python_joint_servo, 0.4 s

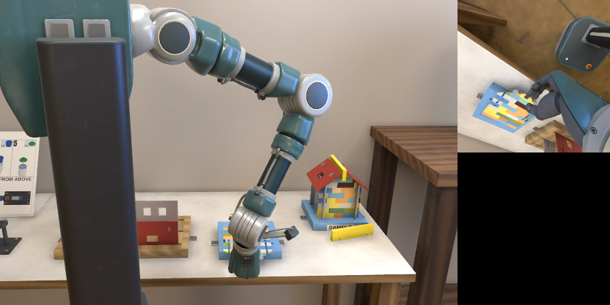R joints 1 70 -102 104 -45 -61 -31, 122 -386 58, 87 -34 -37, -34 13 -93, 16, tips 15 31 124, 23 62 125, 6 62 126, -10 40 66, -21 39 60. Torso joints 891. Base. Camera -742 30 673, 88 -36 -32, -38 -93 1
arm.servo_j([0.017, 1.225, -1.788, 1.823, -0.790, -1.061, -0.541])
arm.gripper.move(0.016)
arm.move_thumb(0.015, 0.031, 0.124)
arm.move_index(0.023, 0.062, 0.125)
arm.move_middle(0.006, 0.062, 0.126)
arm.move_ring(-0.010, 0.040, 0.066)
arm.move_little(-0.021, 0.039, 0.060)
torso.move(0.891)
base.move(0.000, 0.000, 0.000)

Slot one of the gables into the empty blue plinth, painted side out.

arm.servo_j([0.016, 1.198, -1.782, 1.783, -0.786, -1.047, -0.531])
arm.move_middle(0.006, 0.063, 0.125)
